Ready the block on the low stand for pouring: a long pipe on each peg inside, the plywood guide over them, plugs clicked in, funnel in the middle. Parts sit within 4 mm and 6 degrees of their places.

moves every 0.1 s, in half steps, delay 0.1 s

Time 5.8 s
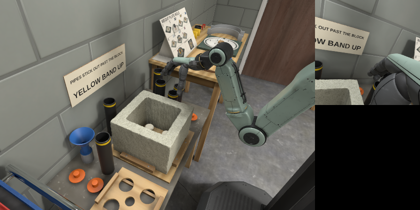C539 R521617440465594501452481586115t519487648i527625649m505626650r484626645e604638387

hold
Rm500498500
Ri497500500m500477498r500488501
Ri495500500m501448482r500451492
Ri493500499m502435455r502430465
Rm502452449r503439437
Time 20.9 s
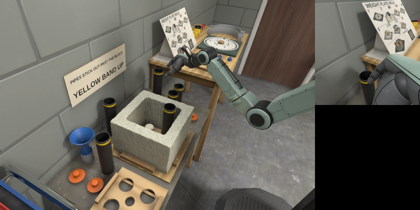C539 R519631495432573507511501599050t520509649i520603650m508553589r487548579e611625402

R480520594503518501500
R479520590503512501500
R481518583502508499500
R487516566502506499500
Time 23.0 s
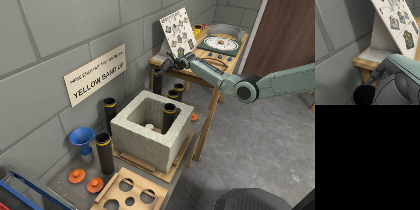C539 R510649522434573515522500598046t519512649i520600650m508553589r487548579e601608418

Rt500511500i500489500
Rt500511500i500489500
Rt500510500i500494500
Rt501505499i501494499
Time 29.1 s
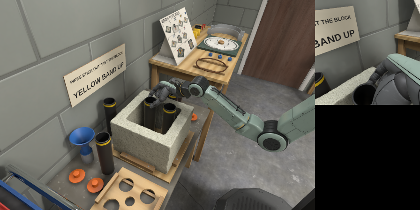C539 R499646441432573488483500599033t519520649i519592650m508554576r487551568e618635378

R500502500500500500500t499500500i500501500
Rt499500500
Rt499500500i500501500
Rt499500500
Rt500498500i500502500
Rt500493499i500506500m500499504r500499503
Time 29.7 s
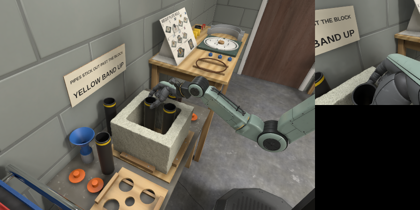C539 R499646441432573488483500599038t519517649i519594650m508554576r487551568e618635378

Rt500491499i500509500m500500507r500498507
R500500500t500495500i500506500m500500507r500497508
Rt500499500i500501500m500500507r500498508
Rt500502500m500499506r500499505
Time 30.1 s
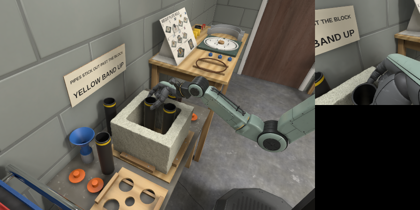C539 R499647441432573488483500599048t519510648i519602650m508554584r487548576e618635378

R500496500m500499505r500500503
R506480500m500499503r500500502
R510458503t500499500i500501500m500500502
R504438505t500497501i500503500
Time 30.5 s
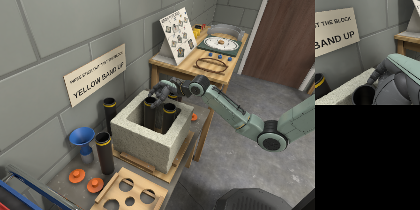C539 R501642441432573489483500599046t519512648i519601650m508552589r487548579e617635379

R489428506
R458432508t500498500
R429442508500502500500
R406460505500506500500
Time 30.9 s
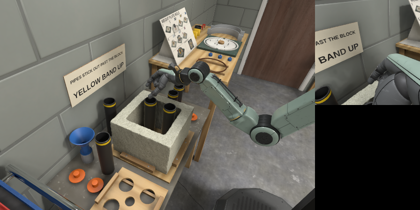C539 R492627443432573489484500599050t519509649i519603650m508553589r487548580e606629384

R396480501500508500500
R396506494500510500500
R399528489502510499500
R408540486502510499500
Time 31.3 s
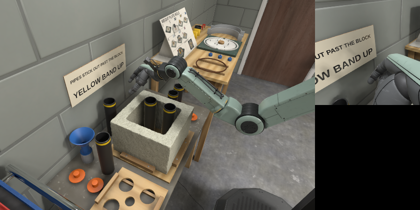C539 R469628442432573493490500599050t519509648i519603650m508553589r487548580e589618385

R419544486500510500500
R434540487500508500500
R450530490
R471518495
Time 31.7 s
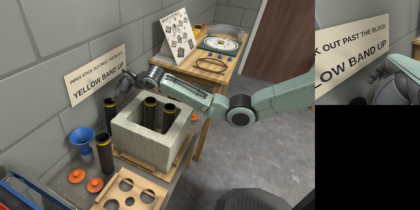C539 R453636440432574497495500600050t519509648i519603650m508553589r487548580e578609384

hold
hold
hold
hold
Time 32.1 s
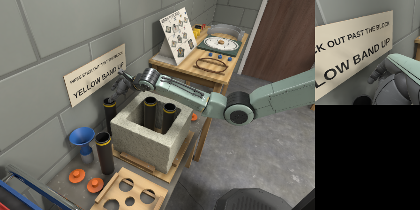C539 R453637440432573497495500600050t519509648i519603650m508553589r487548580e578608384

hold
R500502500
R500502500
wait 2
R494518500
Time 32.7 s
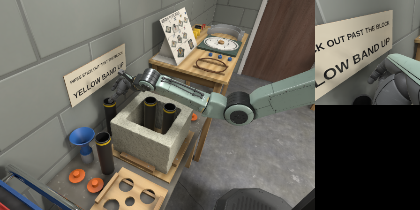C539 R453637440432573497495500600050t519509648i519603650m508553589r487548580e578608384

R490534501
R487542500
R487540500
R491534499
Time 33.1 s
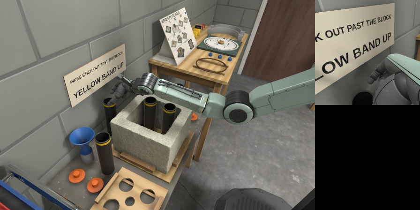C539 R451644440432573497495500600050t519509648i519603650m508553589r487548580e575605385

R494526500
R496514499
hold
hold
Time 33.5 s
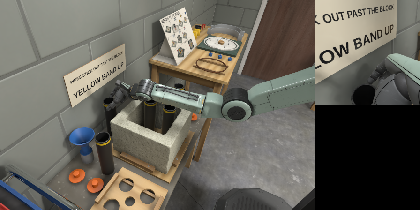C539 R449649440432573497495500600050t519509648i519603650m508553589r487548580e574604385

Rt500503500i500499500
Rt500507500i500495500
Rt500510500i500492500
Rt501511500i501490500
Rt500511500i500489500
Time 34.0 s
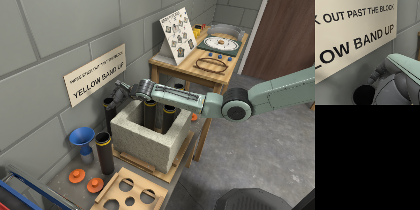C539 R449649440432573497495500600040t519516648i519598650m508553589r487548580e574604385

Rt500504500i500493500
Rt501511499i502487499m500500498r500500498
Rt502525495i504474495m500500496r500500496
R501498502t503537490i505464490
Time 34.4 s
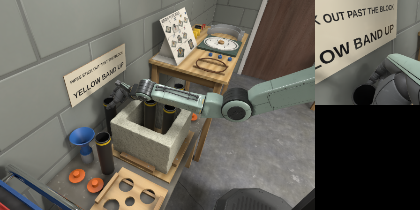C539 R449649440432573497495500600034t519520649i520593650m508553588r487548578e574604385

R500480500m500500496r500500496
R500458500t504539489i506461488m500500496r500500497
R500432500m500500496r500500497
R502412499m500500496r500501497
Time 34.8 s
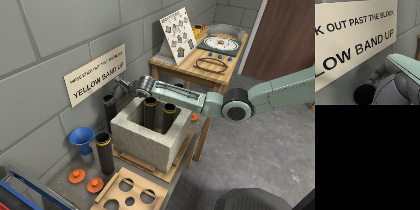C539 R449641440432573497495500600033t519521649i522592650m508553582r487548573e575604385

R500400500500498500500
R500398500500496500500i503461488m500500496r500501497
R501396502500496500500
R504396499500494500500t506539489m500500497r500501497
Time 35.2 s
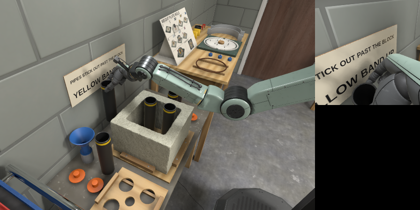C539 R450619440432573496493500600033t518521649i521592650m508553578r487549570e573601386

R510398492500494500500m500501498
R523402486500494500500
R537412474500494500500m500501499r500502499
R551422465500494500500
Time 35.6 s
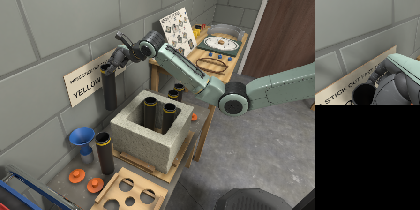C539 R454597437432573493489500599033t519521649i520592650m508554576r487551568e572600387

R564438454
R574452451500496500500
R580468451500494500500
R585486453499494498500
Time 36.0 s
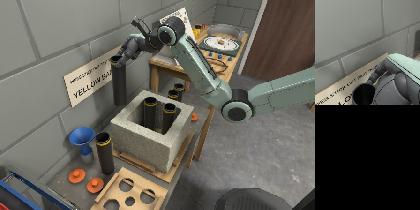C539 R470586426432573491486499599033t519521649i520592650m508554576r487552567e576607383

R583512460497496499500
R573534468497496499500
R553556477
R531566487499498498500
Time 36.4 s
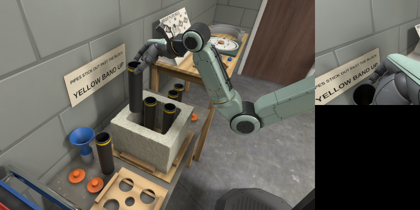C539 R486592419432573489483500599033t519521649i520592650m508554576r487552567e587618379

R513560495
R504544499
R502522499
R502506499
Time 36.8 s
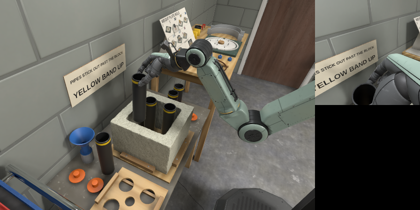C539 R488602418433573488483500599033t519521649i520592650m508554576r487552567e593623378

Rt506539489
R500500500
R500504500
R500520500
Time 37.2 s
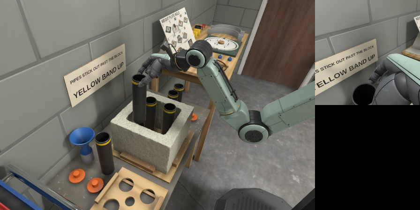C539 R488602418433573488483500599033t521521649i520592650m508554576r487552567e593623378

R500540500
R500560500
R502574499
R502582499
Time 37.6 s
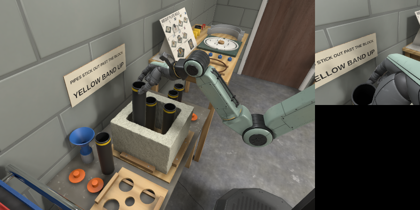C539 R488615418433573488483500598033t521521649i520592650m508554576r487552567e600628376

R502582499
R500574500
R500564500
R502550499
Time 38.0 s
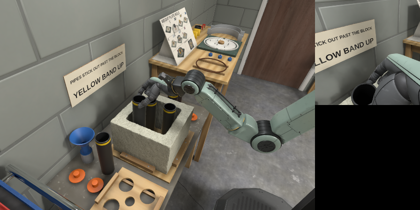C539 R488633418433573488483500598033t521521649i520592650m508554576r487552567e607632373

R502538499
R502532499
R500534500
R500532500
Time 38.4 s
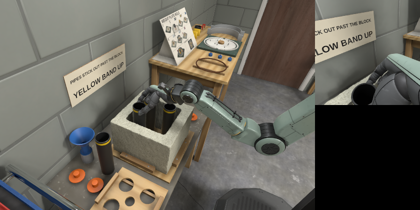C539 R488640418433573488483500598033t521521649i520592650m508554576r487552567e611634372

R500530500
R502528499
R502526499
R502516499
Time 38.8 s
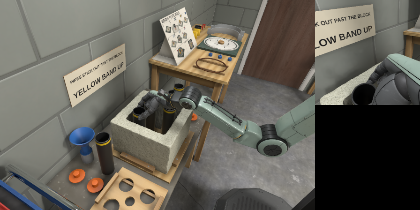C539 R488646418433573488483500598033t521521649i520592650m508554576r487552567e613635372

hold
R500504500t502539489i504462489
hold
R500500500500500500500
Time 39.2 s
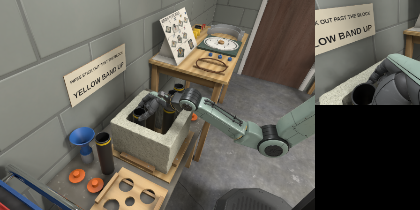C539 R488646418433573489483499598033t521520649i519592650m508554576r487552567e613635371

hold
R500502500
hold
Rt502534492i505467492
Rt501514498i502486498
Rt500499500i500501500
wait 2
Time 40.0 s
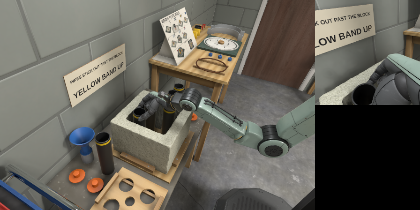C539 R488646418432573489483499598036t521518649i519593650m508554576r487552567e613635371

Rt499500500i500501500
Rt500499500i500502500
Rt499494500i500506500m500499503r500499502
Rt499491499i501508500m500499507r500497507
Rt499494500i501505500r500497508
Rt499498500i500501500m500500507r500498508
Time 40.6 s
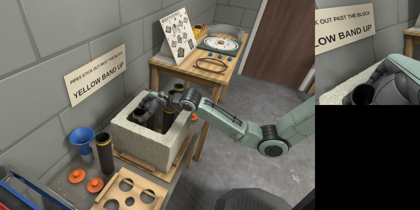C539 R488647418433573488483500599047t520511649i519601650m508553580r487550572e613635371

Rt499501500i500499500m500500507r500499505
Rr500500504
R504486501t500501500m500500504
R509468501498500501500t500499500i500501500
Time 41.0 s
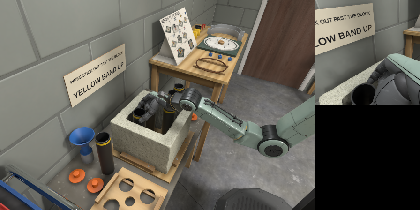C539 R488646418433573488483500599046t519511649i519601650m508553588r487548579e613635372

R507450495t500497500i500503500
R500436487499498498500
R479434469499496498500
R457444450500492500500
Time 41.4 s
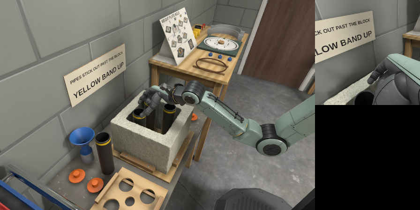C539 R487633415433573487482501598050t519509649i519603650m508553589r487549580e608633372

R439462437502490499500
R430480429500490500500
R429500425500492500500
R432522427500492500500
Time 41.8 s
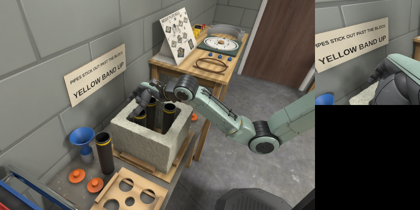C539 R473628400434573483475500597050t519509649i519603650m508553589r487549580e597627369

R433534430500492500500
R438540437500494500500
R450534448501496502500
R465524461
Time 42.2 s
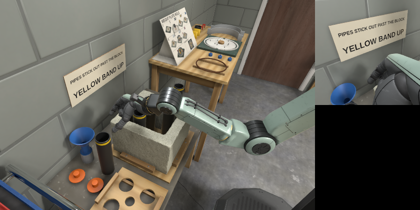C539 R459635385435573480470500595050t519509649i519603650m508553589r487549580e590623364

R483512481
R494504494
hold
hold
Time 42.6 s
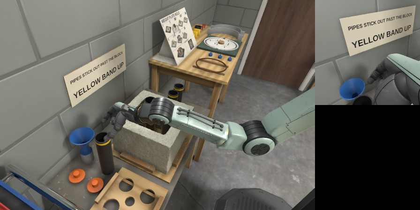C539 R457637383435573480470500595050t519509649i519603650m508553589r487549580e589622363

R496518499
R491536499
R489542498
R490540497
